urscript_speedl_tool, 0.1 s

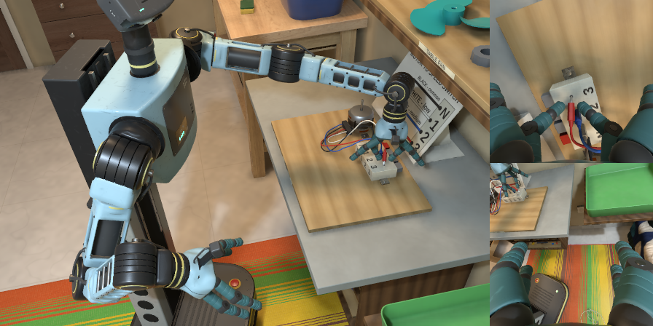R -69 730 505, 71 64 31, 24 19 -95, 112, tips 19 -66 131, 19 66 131, -19 66 131, -19 -66 131. L 327 869 965, -6 99 -13, -98 -4 17, 112, tips 19 92 115, 19 -92 115, -19 -17 131, -19 16 131. Base. Camera 947, -5 66 75, 100 8 0

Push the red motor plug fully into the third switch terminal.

speedl(in_tool([0.000, 0.000, 0.000, 0.00, 0.00, 0.00]), a=5) # right
rq_move(0) # right
set_thumb([0.000, 0.000, 0.000]) # right
set_index([0.000, 0.000, 0.000]) # right
set_middle([0.000, 0.000, 0.000]) # right
set_ring([0.000, 0.000, 0.000]) # right
speedl(in_tool([-0.022, 0.000, 0.015, 0.00, 0.00, 0.00]), a=5) # left
rq_move(0) # left
set_thumb([0.000, 0.000, 0.000]) # left
set_index([0.000, 0.000, 0.000]) # left
set_middle([0.000, 0.000, 0.000]) # left
set_ring([0.000, 0.000, 0.000]) # left
set_base([0.000, 0.000, 0.00])
